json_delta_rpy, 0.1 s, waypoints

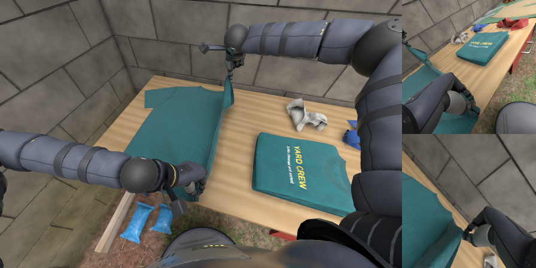R 699 -244 1023, 4 -16 -99, 96 -28 8, 0, tips 15 39 126, 16 54 126, 7 45 63, -10 43 56, -22 42 51. L 276 -35 906, -21 -14 -97, -56 83 0, 0, tips 15 -37 125, 17 -51 126, 6 -45 63, -10 -43 56, -22 -42 50. Base. Head -10 52. Camera 124 -13 1388, 61 -11 -79, -17 -99 0

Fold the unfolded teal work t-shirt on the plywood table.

{"right": {"position": {"x": 6.3, "y": 13.2, "z": -11.9}, "rotation": {"roll": 0.2, "pitch": 0.0, "yaw": -0.1}, "thumb": {"thumb_x": 3.9, "thumb_y": 36.4, "thumb_z": -17.9}, "index": {"index_x": 7.0, "index_y": -34.9, "index_z": -18.8}, "middle": {"middle_x": 0.0, "middle_y": -0.8, "middle_z": 1.1}, "ring": {"ring_x": -0.1, "ring_y": 0.3, "ring_z": -0.2}, "little": {"little_x": 0.8, "little_y": -0.9, "little_z": 0.7}}, "left": {"position": {"x": 2.2, "y": 6.1, "z": -5.5}, "rotation": {"roll": -1.3, "pitch": 2.2, "yaw": 0.0}, "thumb": {"thumb_x": 3.7, "thumb_y": -34.9, "thumb_z": -17.0}, "index": {"index_x": 6.8, "index_y": 33.3, "index_z": -18.9}, "middle": {"middle_x": 0.0, "middle_y": 0.2, "middle_z": 0.7}, "ring": {"ring_x": -0.2, "ring_y": -0.3, "ring_z": -0.1}, "little": {"little_x": 0.4, "little_y": 0.0, "little_z": -0.1}}, "head": {"pan": 0.4, "tilt": 0.0}}
